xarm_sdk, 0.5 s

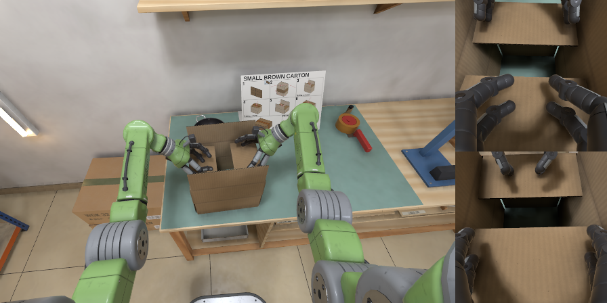R 584 -99 938, -4 69 -72, 100 6 0, 126, tips 18 -74 147, 18 74 147, -18 76 146, -18 -76 145. L 566 43 939, 5 -69 -72, -100 -6 0, 40, tips 18 28 147, 18 -28 147, -18 -27 146, -18 27 146. Base. Head -4 52. Camera 108 -6 1592, 61 -4 -79, -7 -100 0
right.set_servo_cartesian([583.9, -98.5, 937.9, 179.9, -43.9, 93.3])
right.set_gripper_position(850)
right.move_thumb(18.4, -74.2, 146.6)
right.move_index(18.4, 74.0, 146.6)
right.move_middle(-18.4, 76.2, 145.7)
right.move_ring(-18.4, -76.3, 145.5)
left.set_servo_cartesian([565.8, 43.1, 938.6, -179.7, -44.0, -86.6])
left.set_gripper_position(270)
left.move_thumb(18.4, 27.9, 147.1)
left.move_index(18.4, -28.1, 146.5)
left.move_middle(-18.4, -27.4, 146.5)
left.move_ring(-18.4, 27.2, 146.3)
base.move(0.0, 0.0, 0.0)
head.move(-3.9, 51.9)

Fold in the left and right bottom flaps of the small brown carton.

right.set_servo_cartesian([585.5, -124.7, 985.3, 183.1, -49.2, 82.8])
right.move_thumb(18.5, -73.5, 147.0)
right.move_index(18.4, 74.2, 146.7)
right.move_middle(-18.4, 72.0, 147.7)
right.move_ring(-18.4, -70.8, 147.7)
left.set_servo_cartesian([557.4, 75.4, 991.2, -176.4, -51.9, -90.4])
left.set_gripper_position(160)
left.move_thumb(18.4, 18.3, 146.7)
left.move_index(18.4, -20.2, 146.5)
left.move_middle(-18.4, -19.1, 147.0)
left.move_ring(-18.4, 19.6, 146.7)
base.move(0.1, -0.1, 0.0)
